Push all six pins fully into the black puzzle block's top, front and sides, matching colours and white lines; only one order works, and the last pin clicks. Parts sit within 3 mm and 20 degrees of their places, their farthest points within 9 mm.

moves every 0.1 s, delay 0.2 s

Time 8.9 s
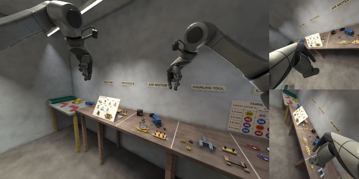C509 R550514366500600500482500598012t515530634i516571635m507547580r489544571e614517311 L443502363500600500518500402013t515470634i516429635m507453580r489456571e397502289 E490509

B529514492
B531516491
B533517490
B535518489
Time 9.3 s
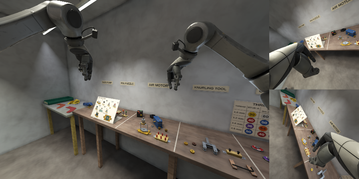C509 R550514366500600500482500598012t515530634i516571635m507547580r489544571e613517311 L443502363500600500518500402013t515470634i516429635m507453580r489456571e397502290 E490509

B537519489
B540520488
B542521488
B544523487
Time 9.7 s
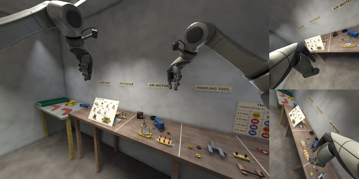C509 R550514366500600500482500598012t515530634i516571635m507547580r489544571e613517312 L443502363500600500518500402013t515470634i516429635m507453580r489456571e397502290 E490509

B546523487
B547524486
B549525486
B551526485
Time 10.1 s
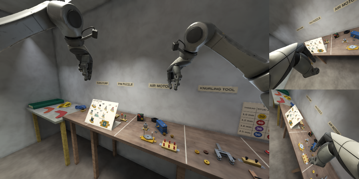C509 R550514366500600500482500598012t515530634i516571635m507547580r489544571e613517312 L443502363500600500518500402013t515470634i516429635m507453580r489456571e397502291 E490509

B552526485
B553526485
B554527484
B555528484
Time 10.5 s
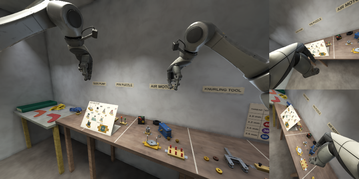C509 R550514366500600500482500598012t515530634i516571635m507547580r489544571e613517312 L443502363500600500518500402013t515470634i516429635m507453580r489456571e397502291 E490509

B557528484
B557528483
B558529483
B558529483
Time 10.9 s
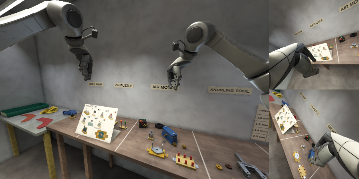C509 R550514366500600500482500598012t515530634i516571635m507547580r489544571e614517310 L443502363500600500518500402013t515470634i516429635m507453580r489456571e398501288 E490509

B558529483
B558529483
B559530483
B559530483
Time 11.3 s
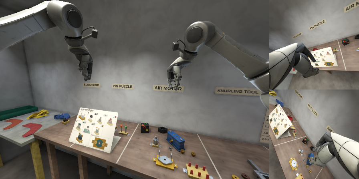C509 R550514365500600500482500598012t515530634i516571635m507547580r489544571e613517312 L443502363500600500518500402013t515470634i516429635m507453580r489456571e396501291 E490509

B558529483
B558529483
B557528483
B556528484
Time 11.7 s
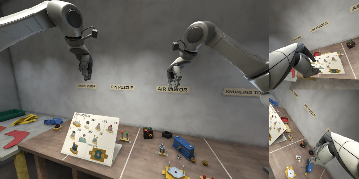C509 R550514366500600500482500598012t515530634i516571635m507547580r489544571e613517312 L443502363500600500518500402013t515470634i516429635m507453580r489456571e397501291 E490509

B556528484
B555528484
B554527484
B552526485
